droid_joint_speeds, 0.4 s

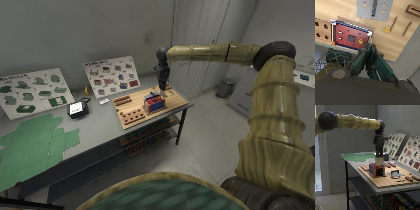R joints 118 46 64 100 108 82 36, 762 -244 191, 0 0 -100, 21 -98 0, 2. Torso joints 563. Camera 130 -24 618, 71 -21 -67, -28 -96 0

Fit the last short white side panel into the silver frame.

[-0.02, 0.00, -0.02, 0.00, -0.02, -0.03, 0.00, 1.00, 0.000]
